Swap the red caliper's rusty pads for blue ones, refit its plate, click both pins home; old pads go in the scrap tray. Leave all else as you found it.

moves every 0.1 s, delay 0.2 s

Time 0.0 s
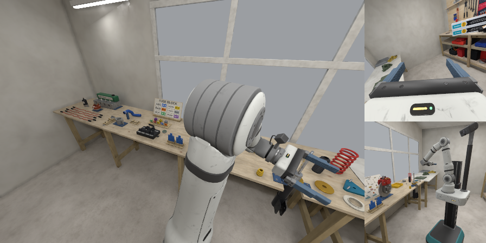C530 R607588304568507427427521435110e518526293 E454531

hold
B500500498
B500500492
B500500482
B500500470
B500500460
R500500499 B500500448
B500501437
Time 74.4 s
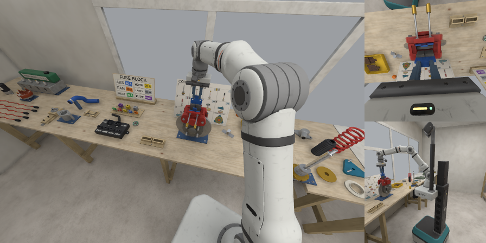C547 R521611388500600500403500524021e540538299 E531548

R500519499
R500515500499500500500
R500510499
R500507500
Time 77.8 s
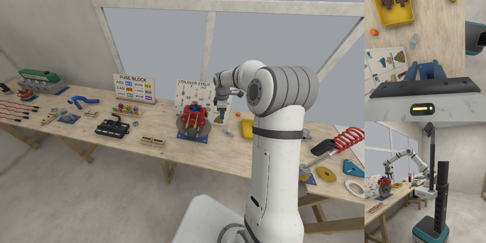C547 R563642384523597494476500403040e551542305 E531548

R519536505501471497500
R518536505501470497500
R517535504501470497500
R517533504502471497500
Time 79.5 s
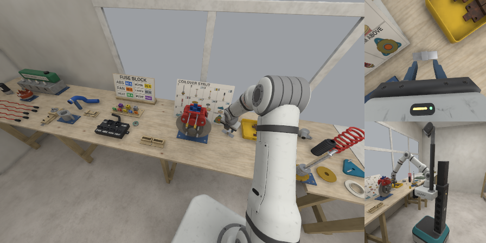C547 R582678388523594525573500432040e561552314 E531548

R507521508499499501500
R506517506499499501500
R505512505499500501500
R503507503
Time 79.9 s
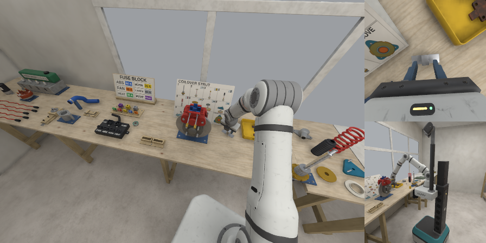C547 R585685391522595524573500432040e563558319 E531548

R501504501
R500502500
hold
hold
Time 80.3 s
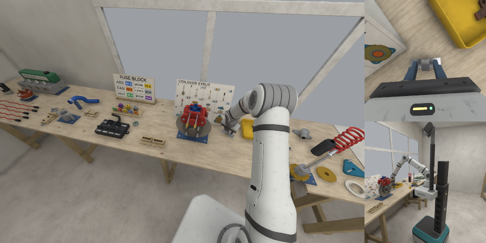C547 R586689393521595523573500432040e565562321 E531548

R500499500500500500460
hold
hold
hold
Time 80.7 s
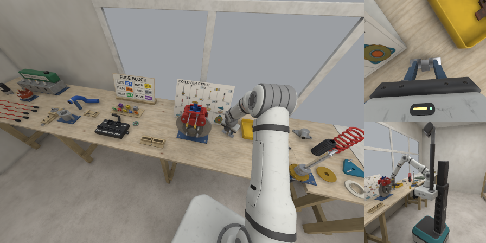C547 R586689393521595523573500432040e565562321 E531548

hold
hold
hold
hold
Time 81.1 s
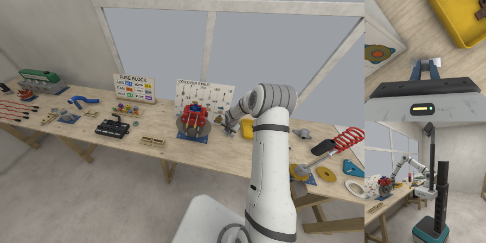C547 R586689393521595523573500432019e565562321 E531548

R500490500
R499478499
R496465498500498500500
R491456497499497501500
R486449496499496501500
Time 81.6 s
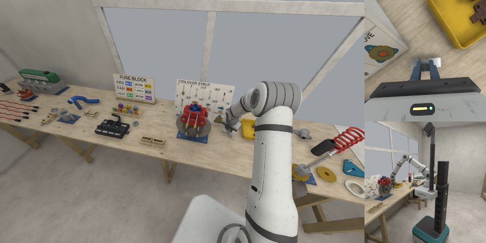C547 R586683392521595523573500432019e564559319 E531548

R482447495499495501500
R478446495499495501500
R476446495499494501500
R474447495499494500500
